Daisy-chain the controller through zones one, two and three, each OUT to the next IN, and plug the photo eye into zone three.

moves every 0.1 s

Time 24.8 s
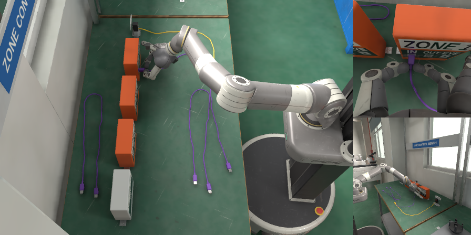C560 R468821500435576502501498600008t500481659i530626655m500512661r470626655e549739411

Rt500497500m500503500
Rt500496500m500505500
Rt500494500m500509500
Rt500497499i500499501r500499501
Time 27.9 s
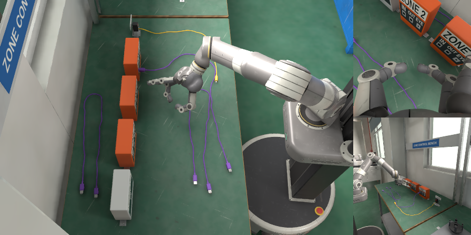C560 R500805440450576459430494572023t500476658i530625656m500522660r470625657e581702398

R530501459501480500500
R531502461501480500500
R533501464500480500500
R534501465500480500500
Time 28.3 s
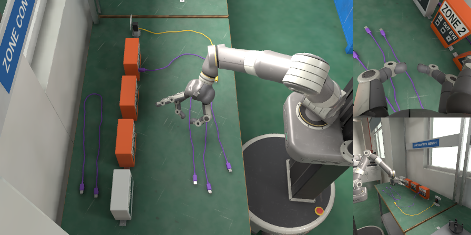C560 R514806423464577447413492548023t500476658i530625656m500522660r470625657e591695398

R535501467500481500500e520487504
R537501469500481500500e519489504
R538501471500480500500
R539502473500480500500
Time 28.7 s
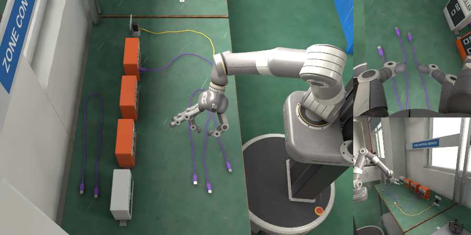C560 R531806409479577439403490521023t500476658i530625656m500522660r470625657e601689401

R539503474500481500500
R538506475501481500500e516493505
R533516476501483500500e502501495
R526527478500486500500e487509487
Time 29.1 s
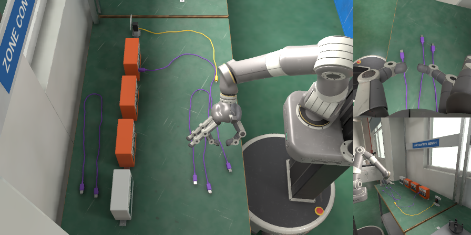C560 R548810398496577437401489494023t500476658i530625656m500522660r470625657e607686403

R516531484500491500500e478515483
R508528491500495500500
R504516496
hold
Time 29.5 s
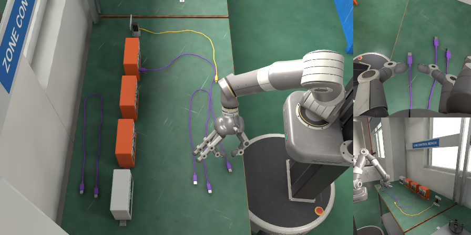C560 R552821393502577437402489484023t500476658i530625656m500522660r470625657e599691397

R501500501500500500500
hold
R500502499
R500511495500500499500
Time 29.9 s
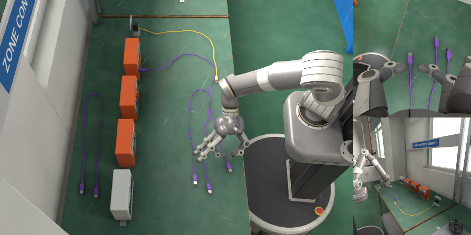C560 R553821393502577436402489484023t500476658i530625656m500522660r470625657e599691397

R501521491
R500524492
R501520496
R501511499
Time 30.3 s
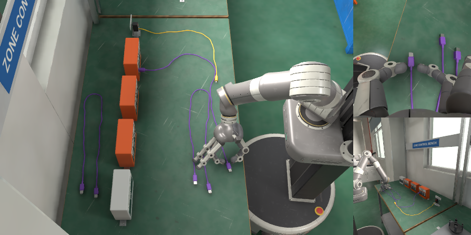C560 R553831390503577436402490484023t500476658i530625656m500522660r470625657e591697392

R500503500
hold
Rr500498501
hold
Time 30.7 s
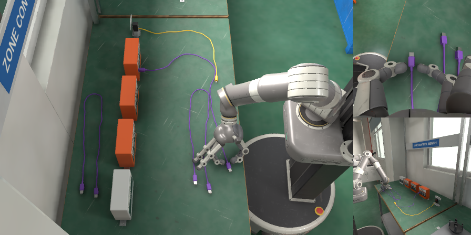C560 R553832390502577436402489484023t500476658i530625656m500522660r470626656e590698392

R500500501t500501500
R499500501r500498502
hold
Rr500498502
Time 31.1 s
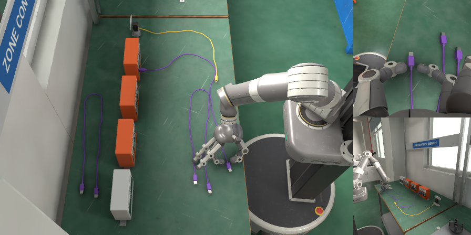C560 R553832390502577436402489484022t500477658i530625656m500522660r470625656e590698392

hold
R500501500
Rt500504500m500496500r500499501
Rm500495500
Rt500504500m500495500r500500501
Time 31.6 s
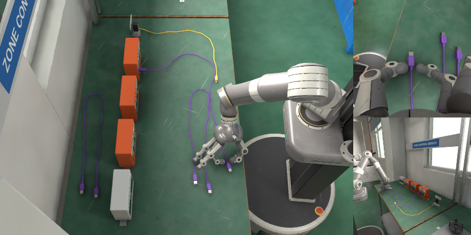C560 R553832390502577436402489484016t500480658i530625656m500518660r470625656e590698392

Rt500504500m500495500
Rm500495500
Rt500503500m500495500
Rt500500499i500499501m500497498r500499501
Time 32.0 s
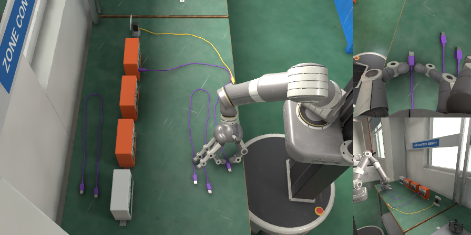C560 R553832390502577436402489484010t500482658i530625656m500515661r470625656e590698392

Rt500503498i500495504m500494497r500497503
Ri500493506r500495504
Ri500493506r500494505
Rt500504498i500492506m500494497r500492506
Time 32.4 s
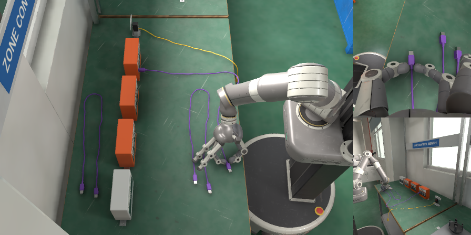C560 R552832390502577436402489484009t500482658i530618662m500514660r470624657e590698392

Ri500492506m500493497
Rt500505497i500493505m500492496r500493506
Ri500492505r500492506
Rt500506497i500493504m500491495
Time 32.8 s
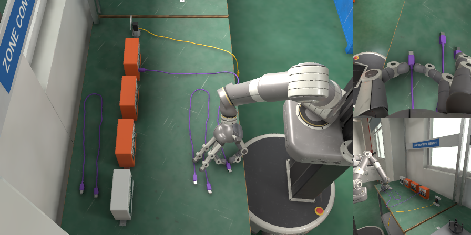C560 R552832390501577436402488484009t500482658i530610668m500514660r470623658e590698392

R501500499t500507497i500494504m500490495
R499491496i500498501m500489494e508497497
R495479491500501498500t500508496i500501500m500488494
R488471485500504498500i500502498m500487493r500495504
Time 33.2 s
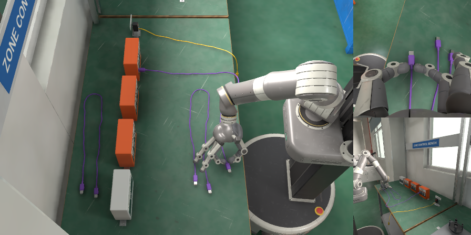C560 R551825388501577437402490486009t500482658i530606670m500514660r470616663e595695392

R483468482500508499500t500509495r500496503
R479477483500513500500i500501499m500486492r500496503
R478489485500517500500t500510495m500485492r500495503e517497490
R477497487500519500500t500510494m500484491r500496503e512503484
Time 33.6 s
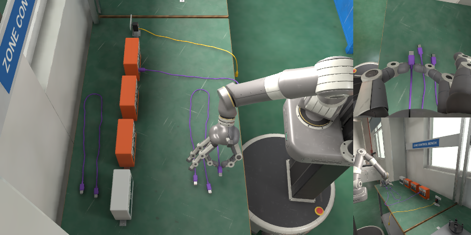C560 R541817380488578438401491507008t500482659i530608669m500514660r470611667e607690391

R477500488500519500500t500511494i500499501r500496503e511504483
R478500489500519501500e512506482
R478500488500520501500t500512493i500498501m500482490r500496503
R478500488500520501500
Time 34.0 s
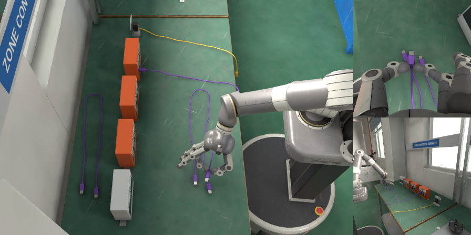C560 R531817375471578444407491536008t500482659i530606670m500514660r470608670e612693383

R478500488500519501500i500498501m500481488r500496502
R477500489500519501500
R477500488500520501500t500513492i500498502m500480487r500497502
R478500488500520501500e517518471
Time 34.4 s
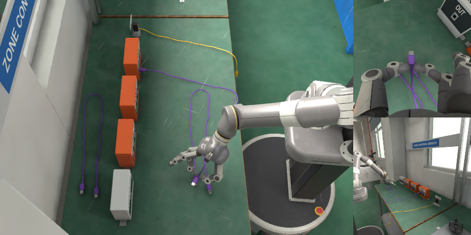C560 R520817370456578455421491561008t500482659i530605671m500514660r470604672e618697373

R478500488500519501500t500514491i500497502m500478486r500498502e517520471
R477501489501519500500
R477500488501520500500t500515491m500477485r500498501
R478500488500520501500t500516490i500498501m500476484
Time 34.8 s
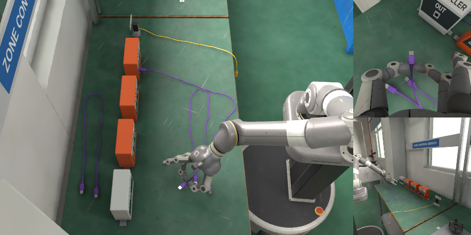C560 R511817365446578468440491579008t500482659i530602673m500513660r470602673e625706362

R478500488500519501500
R479501489501518501500i500497501m500475483r500498501
R480501489501518500500e500510491
R480500489500517501500t500517489i500497501m500474482r500497501e498510491
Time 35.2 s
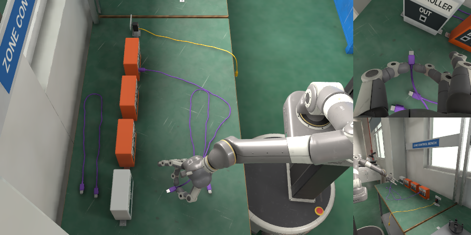C560 R501817360439578486467491594008t500482659i530599674m500513660r470600674e627712356

R480499490500517501500t500518488i500497501r500497501e502525480
R481500489500517500500t500516489i500496502m500475483r500496501e505538472
R479500488500517500500t500518488m500473481r500497501e502547471
R475501490500517500500e496551473
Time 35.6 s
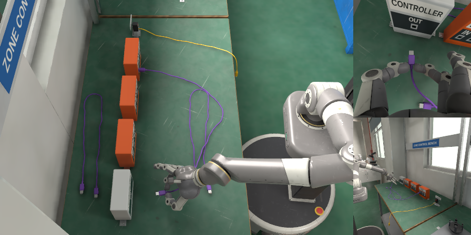C560 R491817355438578503492490599008t500482659i530595676m500513660r470596675e627727345

R469504492500514501500r500499501e484547480
R465508494500510501500e473539488
R467510498e471526496
R474508500
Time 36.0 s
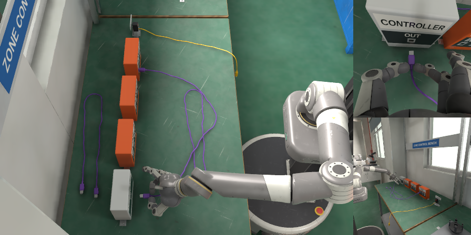C560 R478820353438578511505490599008t500482659i530595676m500513660r470595676e617744339

R486503500
hold
Rt500516489i500499500m500475483r500499500
Rt500513492i500496501m500480488r500496501
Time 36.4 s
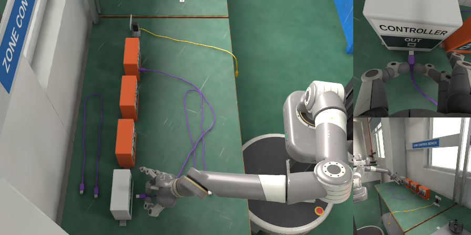C560 R475821353438578510504490599008t500482659i530594676m500513660r470595676e614746340

Rt500510494i500495502m500485492r500495502
R498500501499501500500t500509494i500498501m500487492r500498501
R493499501497501501500i500501500r500501500
R490498501496501501500i500503499
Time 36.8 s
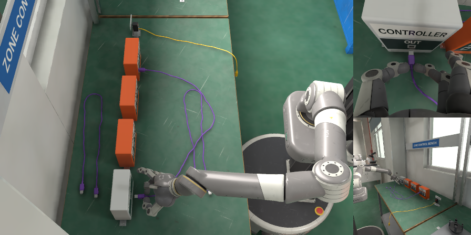C560 R473821353437577509505493600008t500482659i530592677m500514661r470592677e613745340

R491499501
R493500501499500500500t500509495r500502499
R494500501
R496500501
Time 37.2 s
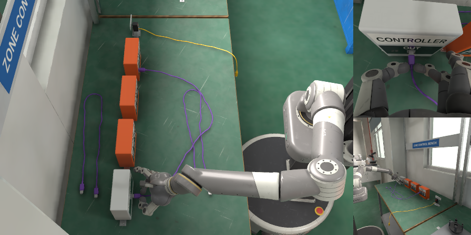C560 R470821353437578508506495600008t500482659i530593677m500514661r470594677e609745341

R498500500
Rt500510494i500501499m500484490
Rt500512493m500481488
Rt500514491m500479486
R497500501t500519487i500501500m500471479r500501500
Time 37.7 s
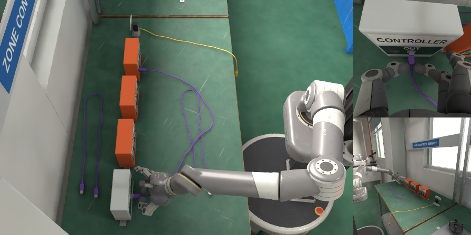C560 R470821353437578508506495600008t500482659i530594676m500514661r470594676e609745341

R494501502t500522485m500468475
R491502502m500467475
R490501503t500523485
R488502503
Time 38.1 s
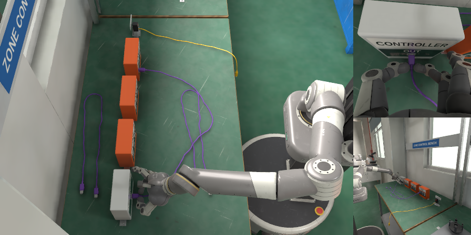C560 R467821353437578507505495600008t500482659i530595676m500514660r470595676e607746342

R487503504
R488503504
hold
R488503505
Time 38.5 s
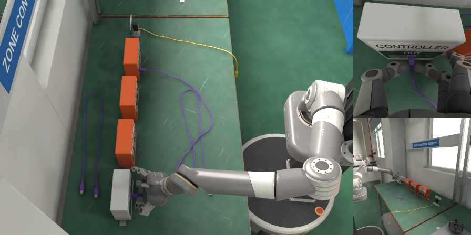C560 R467821353437578507505495600009t500482658i530595676m500514660r470595676e606746342

hold
hold
R492502504t500521486m500468477r500499500
R496501503t500521487m500469479
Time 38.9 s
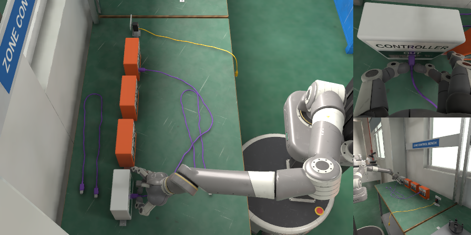C560 R467821353437578507505495600009t500482658i530595676m500514660r470595676e606745342

R499501502
R502500501499500500500t500520487m500470479
R502500501m500471479
Rm500471480
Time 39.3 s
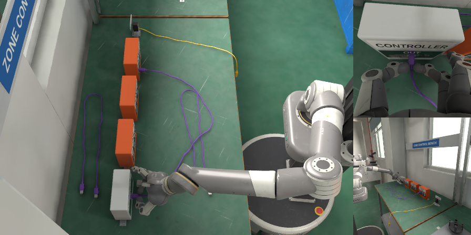C560 R467821353437577506505496600008t500482659i530595676m500513661r470594676e607744342

R502500500t500519487m500472480
hold
Rt500515491m500478486
Rt500505497m500492496
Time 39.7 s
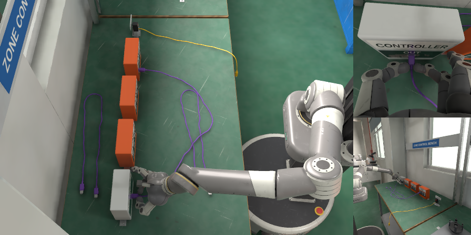C560 R467821353437577506505496600008t500482659i530595676m500513661r470594676e607744342

R502500500t500499500m500501500
Rt500497500m500502500
R500500501t500496500m500504500
Rt500494500i500504498m500506500r500504498
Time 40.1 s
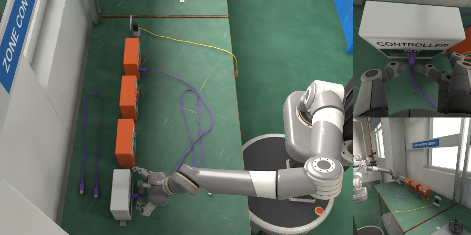C560 R468821353437578506505496600011t500480659i530595676m500515661r470594676e607744342

R500500501i500516492m500507499r500516492
Rt500497499i500517491r500520489
Ri500516490r500519488
Ri500513491m500501500r500515489
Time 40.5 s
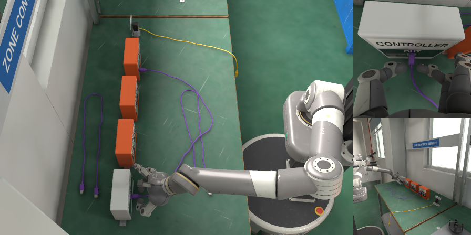C560 R468821353437578506505496600022t500476658i530611668m500521660r470612667e607744342

Ri500512490r500511491
Ri500509492r500508494
Ri500506495
Rr500502498
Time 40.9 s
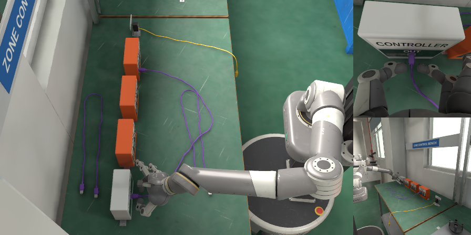C560 R468821353437578506505496600022t500476658i530623658m500522660r470624657e607744342

hold
R501498500
R506488500
R513477501e515489499
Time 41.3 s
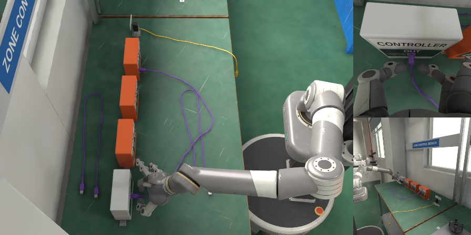C560 R469819353437577506505496600023t500476658i530625657m500522660r470624657e608743342

R521468502500498500500
R525465504501495500500
R525474508501489499500
R523487511501484499500
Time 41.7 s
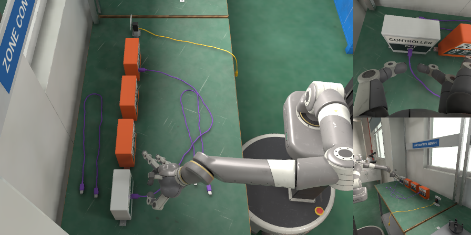C560 R479805355437577501496495600023t500476658i530625657m500522660r470624657e618729346

R521496512501482500500
R519500512500481500500e498451538
R518501513500481500500e492457541
R517502513501481500500
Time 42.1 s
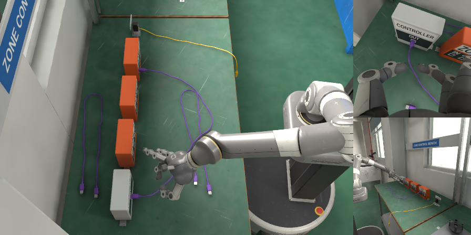C560 R488805360438577484468494594023t500476658i530625657m500522660r470624657e618707362

R518502512501481500500
R518501512501481500500
R518501513501481500500
R518502513500481500500
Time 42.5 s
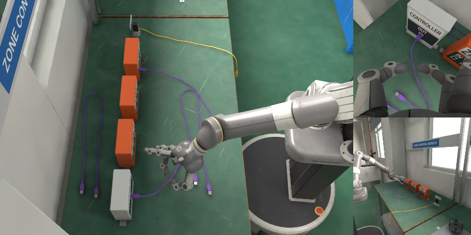C560 R495805364444577470445492583023t500476658i530625657m500522660r470624657e614695378

R517502512500480500500
R517502512501480499500
R518501513501481499500
R518501512500481500500
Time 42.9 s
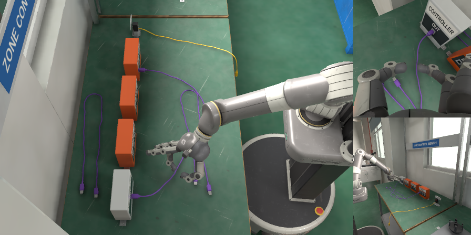C560 R504806370456577454421491561023t500476658i530625657m500522660r470624657e610690388

R518502512500481500500e488497514
R517503513500481500500e488499511
R517504512500481500500
R517507513501481500500
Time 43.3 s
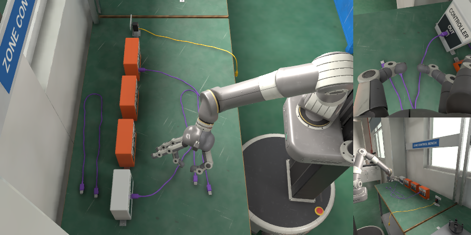C560 R512807375470577443407490535023t500476658i530625657m500522660r470624657e605689395

R517518512501482500500
R515528510500484500500
R512531508500487499500
R509528507500490499500
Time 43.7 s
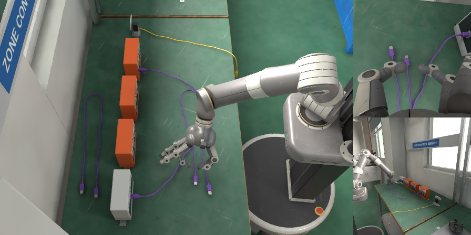C560 R519817379485577438401490512023t500476658i530625657m500522660r470624657e594694396

R505517504500494500500
hold
hold
hold
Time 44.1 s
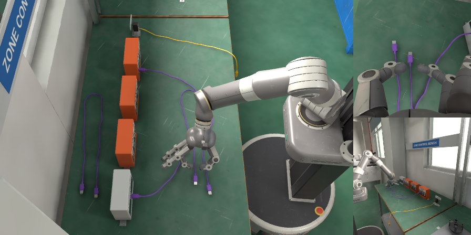C560 R520822380488577437401490506023t500476658i530625657m500522660r470624657e590696396

R499511494501501500500e495507490
R499521489e490513484
R499524490
R499520496
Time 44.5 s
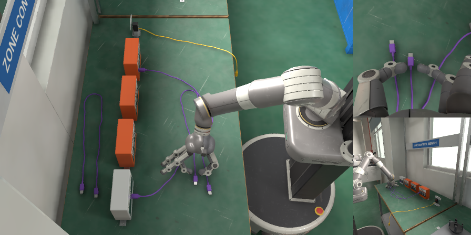C560 R520829377488577438401490507023t500476658i530625657m500522660r470624657e586701391

R500511500
hold
hold
Rt500505500m500495500
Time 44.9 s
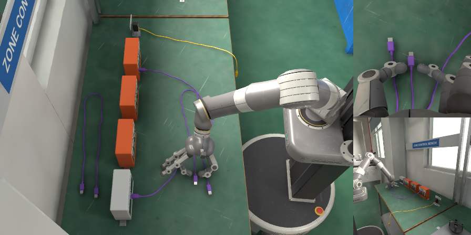C560 R520832377488577438401490507022t500476658i530625657m500522660r470624657e585702390

hold
Rm500495500
Rt500504500m500495500
Rt500503500m500495500
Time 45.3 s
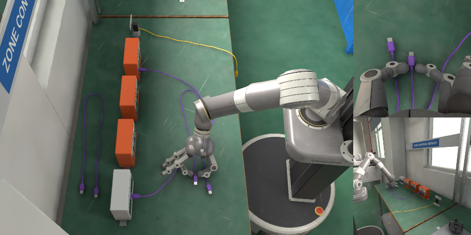C560 R520832377488577438401490507014t500480658i530625657m500517660r470624657e585702390

Rt500503500m500495500
Rt500499500m500499499
Rt500503498i500498501m500494497r500498502
Ri500496503r500495504
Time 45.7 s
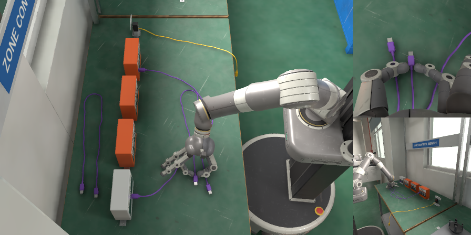C560 R520832377488577438401490507009t500481658i530624658m500514660r470624657e585702390

Ri500496504r500494505
Rt500504498i500493506m500494497r500493506
Ri500492506m500493497r500493505
Rt500505498i500492506m500492496r500492506
